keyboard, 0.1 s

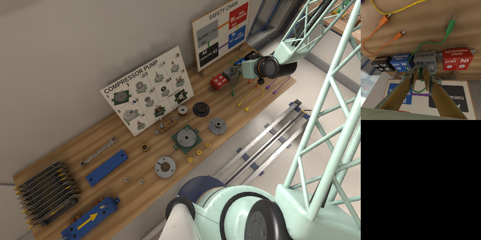R 328 754 668, -19 75 64, -95 3 -32, 22. Base. Camera 840, 0 92 40, 100 0 0

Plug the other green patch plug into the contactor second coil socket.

> d1 r10 s6 k2 l1
